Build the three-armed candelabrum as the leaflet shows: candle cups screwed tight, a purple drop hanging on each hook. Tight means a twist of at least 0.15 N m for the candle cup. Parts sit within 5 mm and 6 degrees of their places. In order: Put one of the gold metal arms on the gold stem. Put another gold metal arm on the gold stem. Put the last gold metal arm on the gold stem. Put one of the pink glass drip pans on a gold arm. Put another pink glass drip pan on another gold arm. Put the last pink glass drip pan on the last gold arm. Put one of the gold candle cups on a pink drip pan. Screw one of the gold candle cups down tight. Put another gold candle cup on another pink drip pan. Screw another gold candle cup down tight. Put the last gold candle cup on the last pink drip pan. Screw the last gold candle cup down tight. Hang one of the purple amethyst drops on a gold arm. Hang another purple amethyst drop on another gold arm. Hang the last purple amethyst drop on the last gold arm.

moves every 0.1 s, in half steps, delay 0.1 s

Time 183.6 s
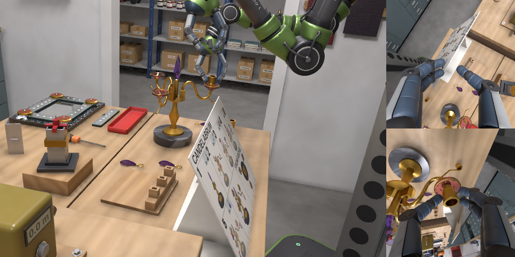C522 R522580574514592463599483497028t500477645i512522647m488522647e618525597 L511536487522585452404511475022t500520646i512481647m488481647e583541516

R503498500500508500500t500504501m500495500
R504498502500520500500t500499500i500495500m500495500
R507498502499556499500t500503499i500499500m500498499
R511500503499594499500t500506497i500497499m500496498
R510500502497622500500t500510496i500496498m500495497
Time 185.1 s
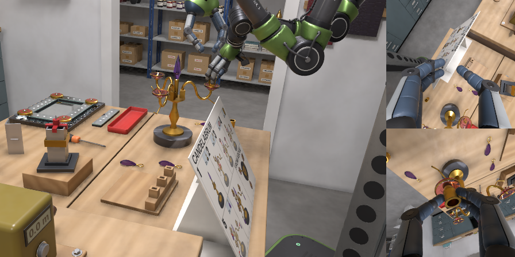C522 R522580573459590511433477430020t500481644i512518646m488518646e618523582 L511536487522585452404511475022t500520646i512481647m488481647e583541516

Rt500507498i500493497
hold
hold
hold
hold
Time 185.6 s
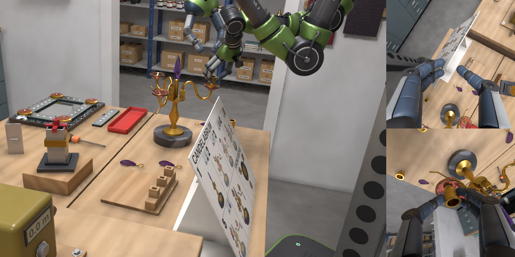C522 R523580573461591517423478440020t500482645i512519646m488519647e614519580 L511536487522585452404511475022t500520646i512481647m488481647e583541516

R506498500500500500500t500506498m500491497
hold
hold
hold
R504496502499492501500t500503499i500495498m500495498
R505496503499480501500t500501500i500499500m500499500
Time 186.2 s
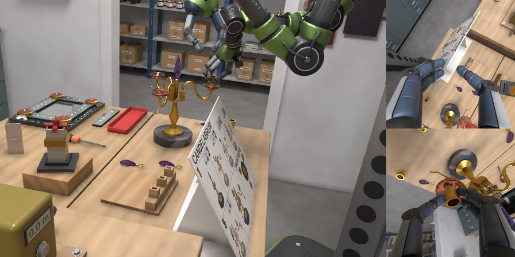C522 R523580573462591517423479440020t500482645i512519646m488519646e613519580 L511536487522585452404511475022t500520646i512481647m488481647e583541516

R504496504499444501500t500499500i500501500m500501500
R504496507501406501500t500497500i500502500m500502500
R504498507504376502500t500497500i500503500m500503500
R502498509505364503500
R500498508505362503500i500501500
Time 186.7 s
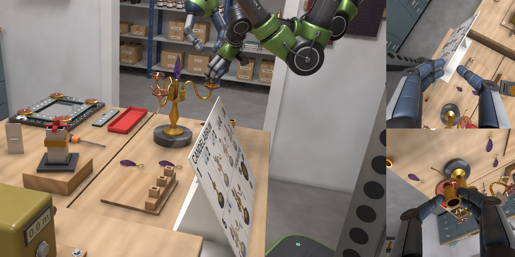C522 R523580574459591491474479406027t500478645i512522646m488522647e625528586 L511536487522585452404511475022t500520646i512481647m488481647e583541516

R497498508505362503500
R497496505505362503500t500499500i500501500
R496498504505362503500
R497498503503362503500t500499500
R496498501503364503500
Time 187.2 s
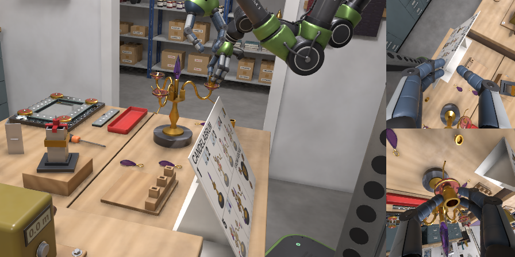C522 R522580574481591464558481421029t500477645i512523646m488523647e628532594 L511536487522585452404511475022t500520646i512481647m488481647e582541516

R496496501503364503500
R494496500504370504500
R497496500503406503500
R500496500
hold
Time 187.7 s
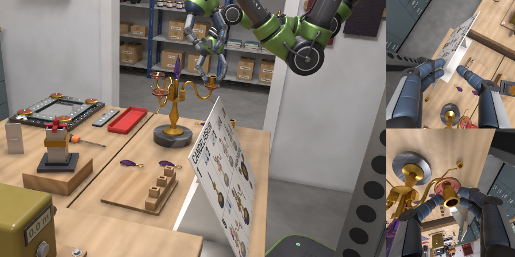C522 R521580574514592464598483495030t500476645i512523646m488523647e618525597 L511536487522585452404511475022t500520646i512481647m488481647e583541516

R506498500499496501500
Rt500499500
R504498502
hold
R503498500t500504501i500496501m500495500
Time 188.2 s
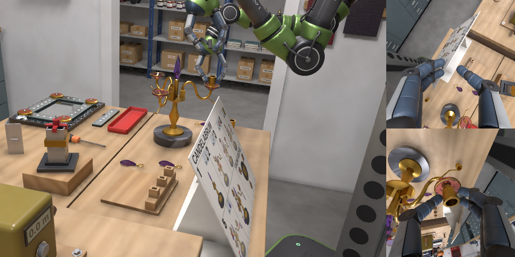C522 R522580574515592463599483497031t500475645i512523646m488523647e618525598 L511536487522585452404511475022t500520646i512481647m488481647e583541516

R503498497500502500500i500496500
R503498497500506500500t500504500i500495500m500495500
R504498499500512500500t500501500i500499500m500499500
R506498500500536500500t500504498i500497499m500498499
R510500502499576499500t500507497i500495498m500496498
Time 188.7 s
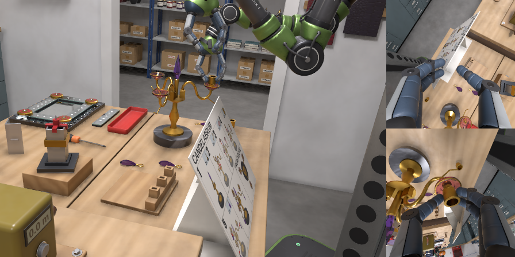C522 R521580573513592463598483493024t500478646i512519647m488519647e619526597 L511536487522585452404511475022t500520646i512481647m488481647e583541516

R511500501497610500500t500504498i500497499m500498499
R513500502497630500500t500505498m500498499
R513498502497636500500t500506499
R511498501497636500500t500508498i500498499m500498499
R513498499497638500500t500509498i500497499m500497499
